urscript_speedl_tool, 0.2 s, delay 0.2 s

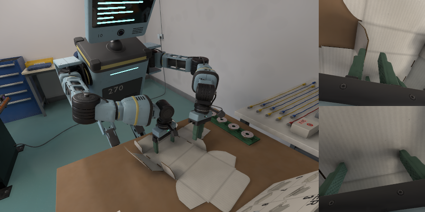R -22 559 653, -6 100 6, -74 0 -67, 100. L 130 492 619, -17 97 -17, -71 -24 -66, 25. Base. Camera 575, -4 46 89, 100 9 0

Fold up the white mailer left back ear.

speedl(in_tool([0.000, 0.000, 0.000, 0.00, 0.00, 0.00]), a=5) # right
rq_move(23) # right
speedl(in_tool([0.002, 0.010, 0.114, -0.27, -0.03, -0.01]), a=5) # left
rq_move(208) # left
set_base([0.000, 0.000, 0.00])
